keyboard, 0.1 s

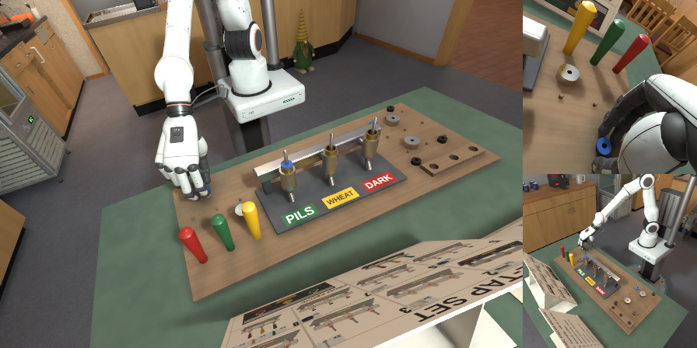R -230 485 468, 0 100 0, -5 0 -100, 31, tips 21 40 177, 33 93 178, 9 92 178, -14 57 94, -30 55 85. Base. Camera 518, -10 70 71, 99 14 0

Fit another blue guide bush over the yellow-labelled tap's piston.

> f1
